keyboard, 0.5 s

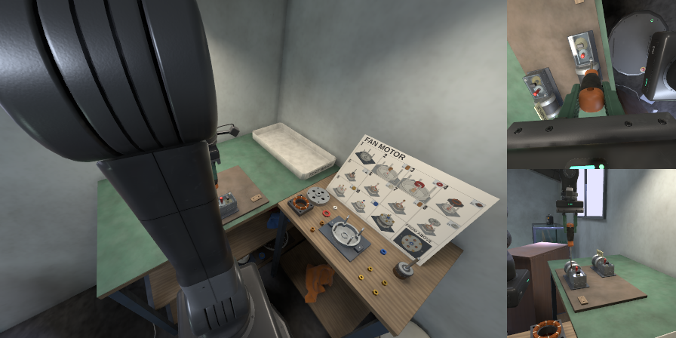R -139 422 465, 0 100 0, 40 0 -92, 31. Camera 1528, 0 66 75, 100 0 0

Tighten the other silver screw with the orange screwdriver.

> d1 w1 q64 x31
